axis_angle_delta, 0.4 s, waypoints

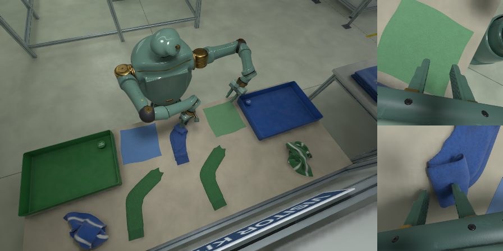R 400 30 43, 16 -34 -93, 40 -83 38, 40. L 363 375 155, 11 -42 -90, -97 -25 0, 36. Base. Camera 910 -160 1094, -42 19 -89, 34 94 4

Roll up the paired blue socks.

right position: 0.2 -0.4 -2.0; rotation: -0.93 -0.26 0.27 1.7
base: 0.0 0.0 0.0
